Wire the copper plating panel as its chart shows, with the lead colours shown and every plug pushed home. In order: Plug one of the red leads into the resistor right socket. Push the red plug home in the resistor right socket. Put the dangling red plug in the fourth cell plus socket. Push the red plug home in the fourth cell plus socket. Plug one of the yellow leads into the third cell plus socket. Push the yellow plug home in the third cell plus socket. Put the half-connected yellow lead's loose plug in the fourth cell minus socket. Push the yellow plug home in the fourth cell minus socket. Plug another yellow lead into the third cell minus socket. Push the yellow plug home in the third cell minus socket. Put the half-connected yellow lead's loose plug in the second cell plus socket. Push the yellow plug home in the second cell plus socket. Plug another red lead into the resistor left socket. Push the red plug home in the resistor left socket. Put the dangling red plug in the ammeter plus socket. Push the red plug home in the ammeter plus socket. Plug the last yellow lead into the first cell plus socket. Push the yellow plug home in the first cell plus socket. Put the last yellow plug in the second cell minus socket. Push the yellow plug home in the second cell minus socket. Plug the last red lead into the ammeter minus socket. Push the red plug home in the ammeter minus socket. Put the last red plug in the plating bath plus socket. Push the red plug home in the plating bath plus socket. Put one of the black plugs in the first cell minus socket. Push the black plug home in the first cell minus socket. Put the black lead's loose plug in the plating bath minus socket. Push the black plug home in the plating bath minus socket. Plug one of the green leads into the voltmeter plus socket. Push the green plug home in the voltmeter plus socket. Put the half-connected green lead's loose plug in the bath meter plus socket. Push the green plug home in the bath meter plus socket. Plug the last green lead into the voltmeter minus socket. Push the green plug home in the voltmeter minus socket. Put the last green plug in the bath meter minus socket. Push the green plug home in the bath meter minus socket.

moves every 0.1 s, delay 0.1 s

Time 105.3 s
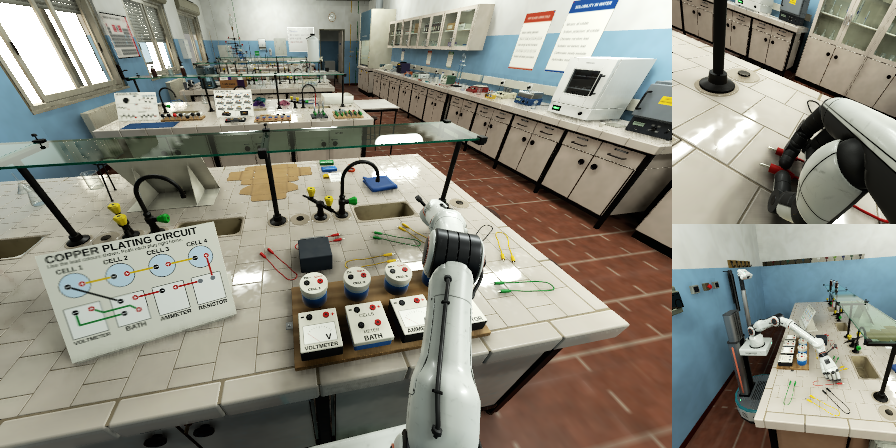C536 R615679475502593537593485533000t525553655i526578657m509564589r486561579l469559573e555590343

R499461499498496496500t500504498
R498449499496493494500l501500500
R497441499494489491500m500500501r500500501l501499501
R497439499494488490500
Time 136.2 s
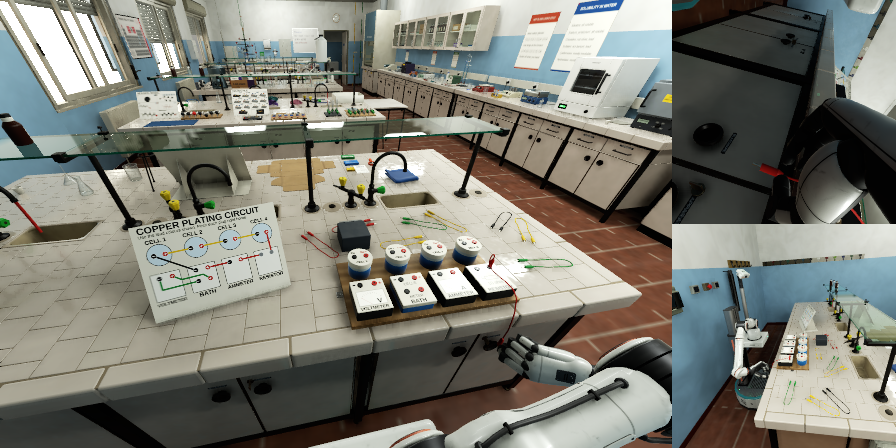C536 R637708364481541589402495482006t524547655i525587657m509562605r486557594l470555584e612605293

R494507510
R495505507
hold
hold
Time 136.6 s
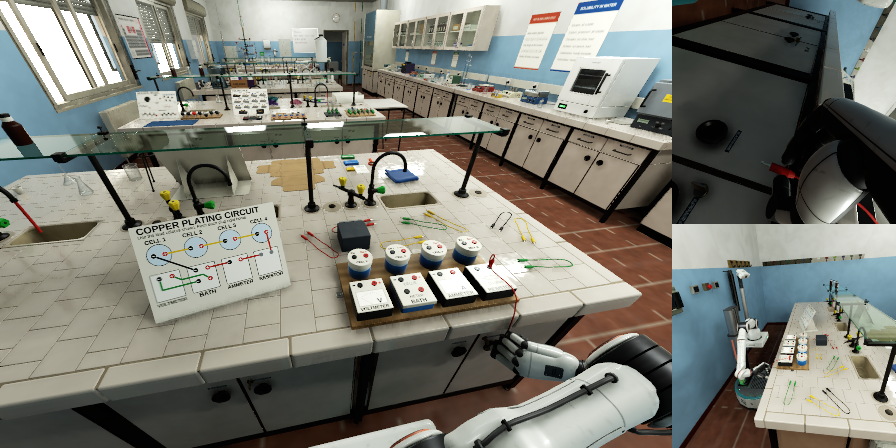C536 R636710367481540590402495482006t524547655i525587657m509562605r486557594l470555584e612606295

hold
hold
Rt500503500i500497500
Rt500505500i501495500
Ri501494500
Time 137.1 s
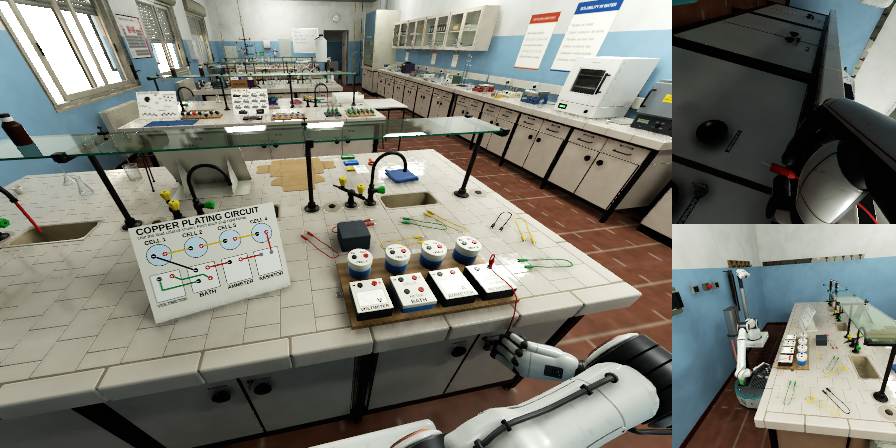C536 R636710367481540590402495482004t525548655i525585657m509562605r486557594l470555584e612606295

Rt500503500i501494500
Rt500503500i500494500
Rt500503500i500494500
Rt500499499i500499499
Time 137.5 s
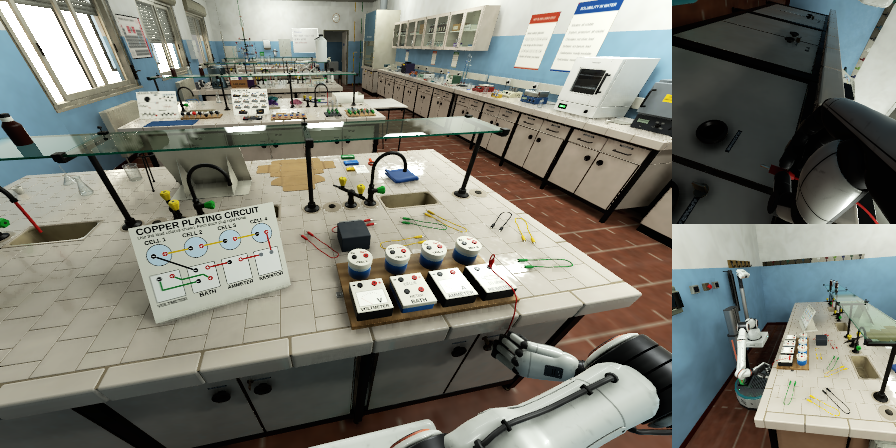C536 R636710367481540590402495482000t524552655i526578658m509562605r486557594l470555584e612606295

Rt501503498i501496497m500500499r500500499
Rt501507496i502494495m500499495r500500496l501501497
Rt501509496i502492496l501501496
Ri501492496m500500495r500500496
